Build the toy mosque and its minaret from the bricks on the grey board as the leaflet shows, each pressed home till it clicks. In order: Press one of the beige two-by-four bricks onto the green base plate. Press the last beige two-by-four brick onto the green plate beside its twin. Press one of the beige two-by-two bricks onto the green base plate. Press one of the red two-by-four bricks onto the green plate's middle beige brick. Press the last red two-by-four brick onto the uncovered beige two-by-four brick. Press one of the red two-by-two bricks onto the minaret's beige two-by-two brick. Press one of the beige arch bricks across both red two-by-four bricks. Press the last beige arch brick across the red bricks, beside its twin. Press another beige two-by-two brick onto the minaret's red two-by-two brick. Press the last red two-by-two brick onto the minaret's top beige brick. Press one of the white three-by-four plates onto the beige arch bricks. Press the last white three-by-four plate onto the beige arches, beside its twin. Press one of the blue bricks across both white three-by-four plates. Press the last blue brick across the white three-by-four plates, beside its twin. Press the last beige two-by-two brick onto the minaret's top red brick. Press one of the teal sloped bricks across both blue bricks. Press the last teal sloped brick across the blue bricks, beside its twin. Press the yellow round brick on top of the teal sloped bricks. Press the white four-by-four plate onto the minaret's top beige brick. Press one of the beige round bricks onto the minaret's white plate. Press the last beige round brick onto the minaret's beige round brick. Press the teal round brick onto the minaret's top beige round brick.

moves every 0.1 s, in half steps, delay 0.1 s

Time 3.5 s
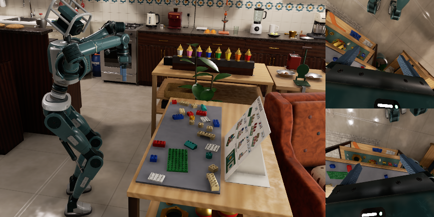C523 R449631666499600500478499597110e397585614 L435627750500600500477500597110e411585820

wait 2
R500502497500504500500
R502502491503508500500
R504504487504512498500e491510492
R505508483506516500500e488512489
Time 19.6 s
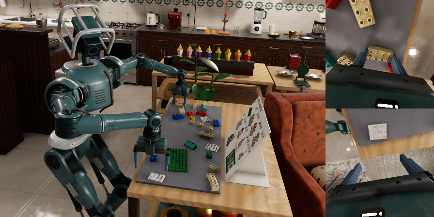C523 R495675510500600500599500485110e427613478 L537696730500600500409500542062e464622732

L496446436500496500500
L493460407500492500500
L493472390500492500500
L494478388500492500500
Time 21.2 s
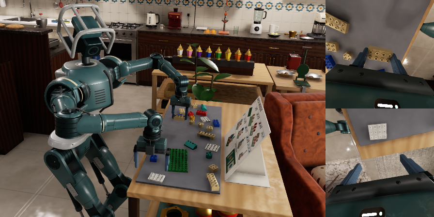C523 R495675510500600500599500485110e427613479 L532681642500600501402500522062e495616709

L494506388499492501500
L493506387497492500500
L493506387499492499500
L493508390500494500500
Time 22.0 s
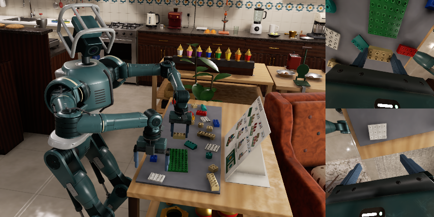C523 R495675510500600500599500485110e427612479 L529685593500600500401500510062e512617668

L496530428499494499500
L497532453
L499520480
hold
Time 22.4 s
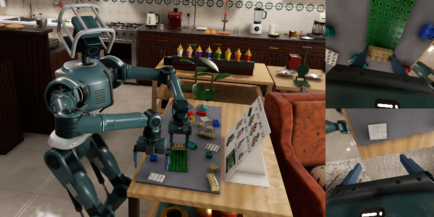C523 R495675510500600500599500485110e427612479 L528691580500600500400500507062e512621652

hold
hold
hold
L497506497501498501500
L494514495503498503500
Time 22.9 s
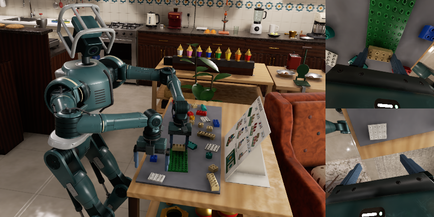C523 R495675510500600500599500485110e427612479 L528691580500600500400500507062e512622652

L496518496
L499518499
L503512503
L504506504
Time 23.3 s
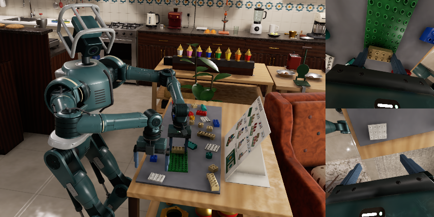C523 R495675510500600500599500485110e427612478 L527694579499600501400499506062e512623650

L500504506
L497502506
L499502501
L500504497
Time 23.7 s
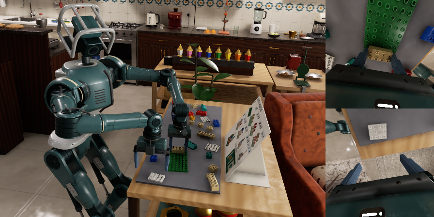C523 R495675510500600500599500485110e427612478 L527694579499600501400499506062e512623651

L500522497
L501538499
L501540499
L501536499499500501500
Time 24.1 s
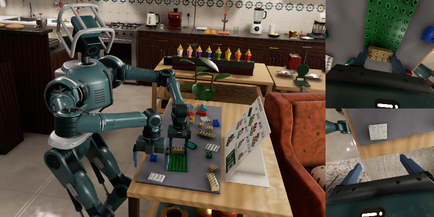C523 R495675510500600500599500485110e427612479 L527695579500600501400499506062e512624650

hold
hold
L500518500
L500504500501500501513
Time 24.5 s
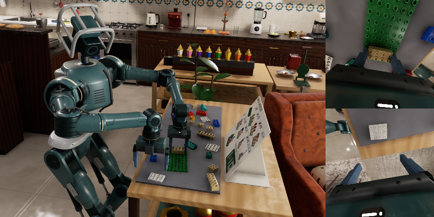C523 R495675510500600500599500485110e427612479 L527695579500600500400499506062e512624650

L500502500
hold
L500498500
L500492500
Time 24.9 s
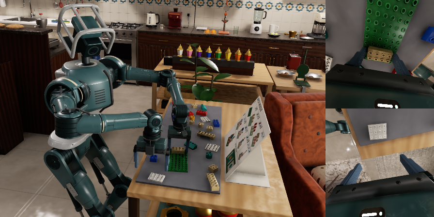C523 R495675510500600500599500485110e427613478 L527696579499600501400499506075e512624650

L501464501
L502438510
L505450548500498500500
L511476589500498500471
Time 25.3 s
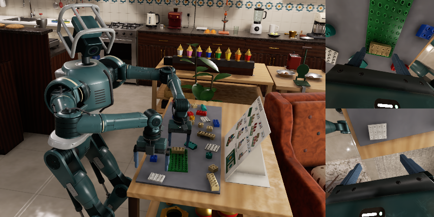C523 R495675510500600500599500485110e427612478 L528687581499600501400499506075e512621652

L513492610500498500500
L513496613500498500500
L512498611500498500500e482488603
L510500613500498500500
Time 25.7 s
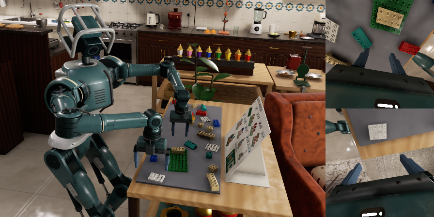C523 R495675510500600500599500485110e427612479 L530685604499600501400499504053e511618673

L510500613500498500500
L513500613500498500500
L513500610501496501500
L512500611
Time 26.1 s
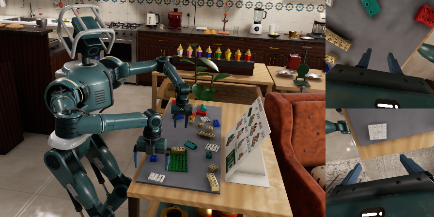C523 R495675510500600500599500485110e427613479 L533685628500600500400500503046e505617694

L512500611500498500500
L513502613500498500500e446498570
L513502610
L513502610501498499500
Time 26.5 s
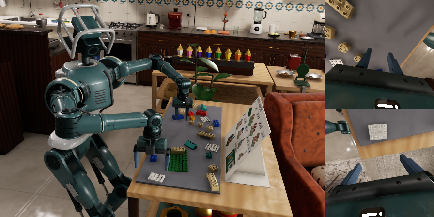C523 R495675510500600500599500485110e427613479 L535685652499600500400499501046e493618711

L512504611501496499500
L513504613
L514504611
L512504611500498500500
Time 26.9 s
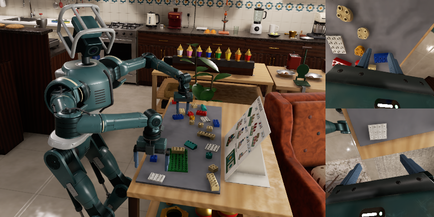C523 R495675510500600500599500485110e427613478 L538686677500600500400500499046e481619722

L510506607
L511508600500498500500
L510510580503498500500
L507512558503498500500
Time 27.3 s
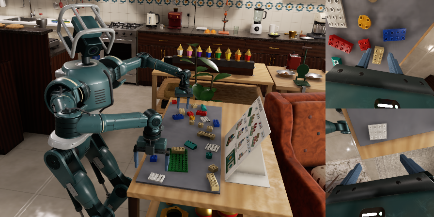C523 R495675510500600500599500485110e427613478 L540687699500600499400500498046e472620728

L503508530
L502502510
hold
hold
L497512497500498500500
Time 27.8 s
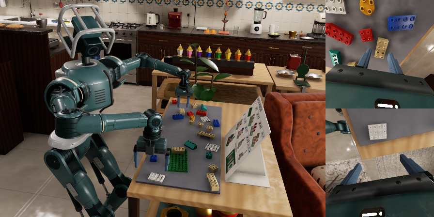C523 R495675510500600500599500485110e427613478 L541689705500600500400500497046e471621729

L493526496
L494534497
L499536499
L500526500
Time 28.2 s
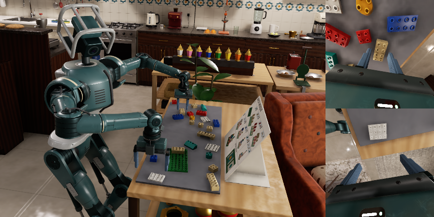C523 R495675510500600500599500485110e427613479 L540693704500600500400500497046e471621729

L500516500
hold
L500502500
L500500500500500500473
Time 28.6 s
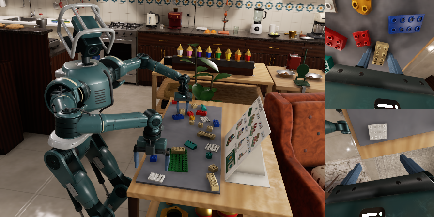C523 R495675510500600500599500485110e427613479 L540697704500600500400500497046e472622729

hold
hold
hold
hold
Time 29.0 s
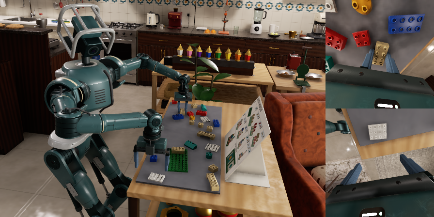C523 R495675510500600500599500485110e427613479 L540697704500600500400500497031e472622729

hold
L500494500
L500468494500498500500
L499442483499494499500
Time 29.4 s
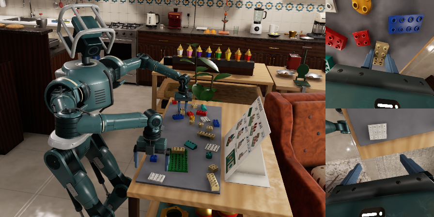C523 R495675510500600500599500485110e427613479 L540696704500600500400500496030e472622729

L495440452500484500500
Re501500501 L491454418500476500500e521486489
L492466397500470500500
L490474393500468500500
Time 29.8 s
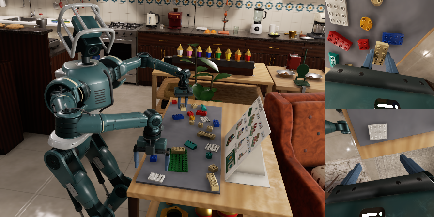C523 R495675510500600500599500485110e427613479 L539684691500600500401501483030e472620728

L488482391499468501500
L489486394499468501500
L488490391500466500500
L488492391500466500500e553488454
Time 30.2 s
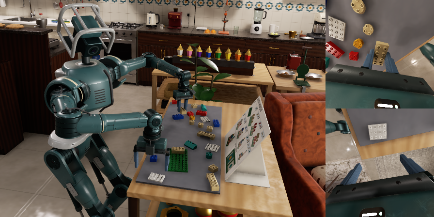C523 R495675510500600500599500485110e427613478 L537681668500600500408500460030e482618722

L488494391500466500500e556484445
L490494390499466499500e556488440
L490496393499468499500e554492433
L488498391499466501500e553488424
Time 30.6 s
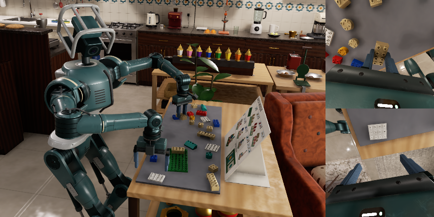C523 R495675510500600500599500485110e427613478 L534679645500600500421501439030e494616710

L488500391499466501500e550492419
L490500390500466500500
L490502393500468500500
L490502393499468499500
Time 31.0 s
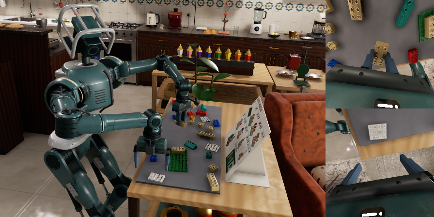C523 R495675510500600500599500485110e427613478 L532679621500600501438500421030e505614693

L490504393499466499500
L490506390499466499500
L490508393500468500500
L488512391500468500500
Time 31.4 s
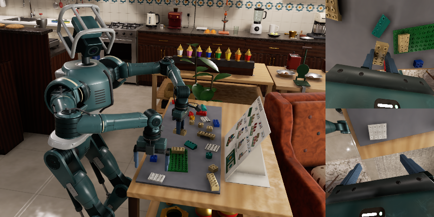C523 R495675510500600500599500485110e427613478 L530680598500600500459500409030e511615673

L490514393500468500500
L491518394499468499500
L492524400499470499500
L491532410499472499500
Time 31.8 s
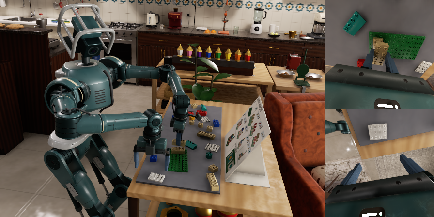C523 R495675510500600500599500485110e427613478 L527684575500600500482500402030e512618650

L493540439500482500500
L497540470499492499500
L501526490499496499500
hold
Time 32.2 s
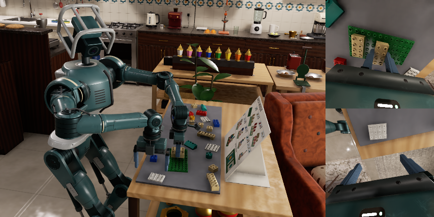C523 R495675510500600500599500485110e427613478 L526691563500600500494500400030e508623636

hold
hold
L503512500
L503522500501500499500
L499518501
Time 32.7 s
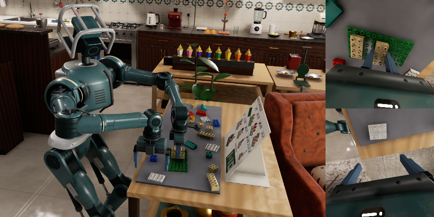C523 R495675510500600500599500485110e427613478 L527692563500600500494500400030e508624635

L497504503
L497504500
L498500496
L500500497
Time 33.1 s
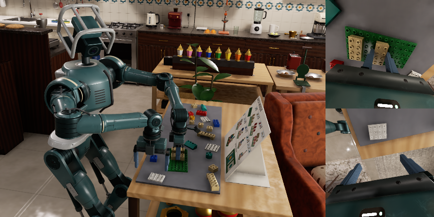C523 R495675510500600500599500485110e427613478 L526694564501600500494500400030e508625635

L503504500
L503522503
L501538501
L501540501
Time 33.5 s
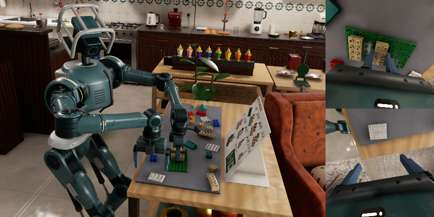C523 R495675510500600500599500485110e427613478 L526695563501600500494500400030e508625635

hold
hold
R488500508500512500500 L501518501e500500497
R468496517500524500500 L500504500500500500513
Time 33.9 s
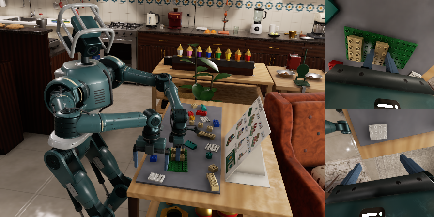C523 R495675510500600500599500485110e427613479 L526695563501600500494500400030e508626634

R453496525501532501500 L500502500
R446496529501536501500 L500500500
R443498532500538500500
R445502531500538500500
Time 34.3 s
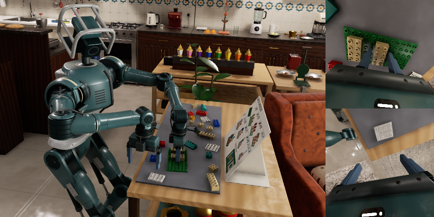C523 R486674515500600500593500464110e421613477 L526696563501600500494500400043e508625635

R446506529500538500500
R447508528501536501500 L500494500
R457512523501528501500 L500466500
R471512517500520500500 L506440505
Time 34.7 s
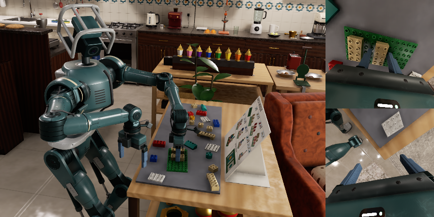C523 R474675521500600500580500440110e414614475 L526695563501600500494500400043e508624635

R485508508500510500500 L524442536500504500500
L544458570500506500503
L555476588501506501500
R501500501 L556488593501506501500
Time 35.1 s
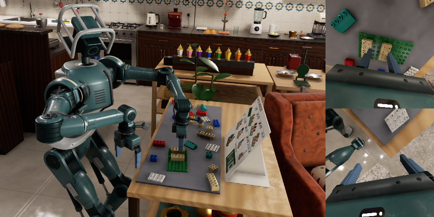C523 R470677523500600500574500433110e412615475 L531684571501600500492500400045e510618643

L558494594500506500500
L558496594500506500500
L558498594500506500500
L558500594501508501500
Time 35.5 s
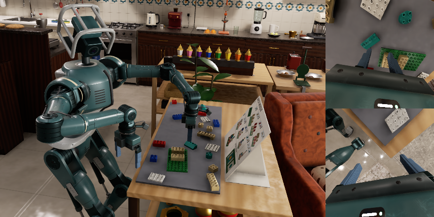C523 R470677524500600500574500433110e413615475 L543682591501600500487500401046e512617659

L558502594501508501500
L559502592500506500500
L558504594500506500500
L556506593500506500500
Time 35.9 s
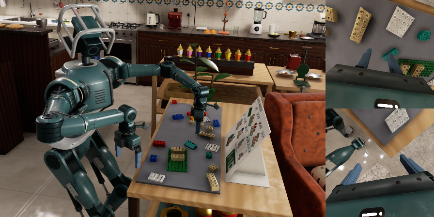C523 R470677524500600500574500433110e413615475 L556682611500600500482500402046e512618672

L558510594501506499500
L559512592501506499500
L556514590500506500500
L550516581500506500500
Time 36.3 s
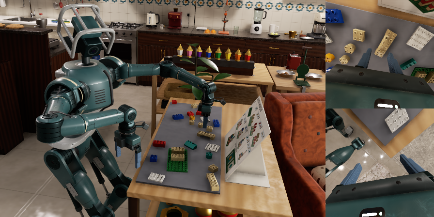C523 R470677524500600500574500433110e413615475 L568684631500600500477500403046e510620679

L539522563
L527524541501502499500
L513516518
L503506506500502500500
